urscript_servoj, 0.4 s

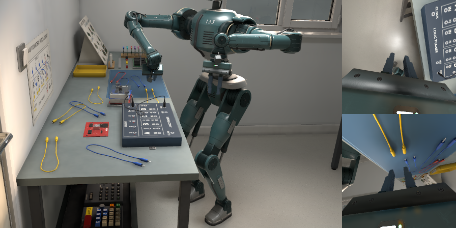R joints 96 19 -123 107 -74 100 -157, 307 -184 77, -36 -61 -71, 86 -50 0, 26. L joints 118 82 -115 118 -97 86 -114, 402 403 180, 17 11 -98, 51 -86 -1, 26. Torso joints 385. Base. Camera 1437 1415 628, -58 -73 -36, -79 61 4
servoj([1.6742, 0.3286, -2.1406, 1.8607, -1.2958, 1.7440, -2.7320]) # right
rq_move(196) # right
servoj([2.0574, 1.4307, -2.0148, 2.0514, -1.6874, 1.4995, -1.9975]) # left
rq_move(196) # left
set_torso([0.385])
set_base([0.000, 0.000, 0.0000])

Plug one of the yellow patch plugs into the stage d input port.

servoj([1.6119, 0.2651, -2.1897, 1.8006, -1.3430, 1.6959, -2.7490]) # right
servoj([2.0895, 1.5185, -2.0024, 2.0417, -1.6670, 1.5767, -2.0121]) # left
set_base([0.000, 0.000, 0.0001])
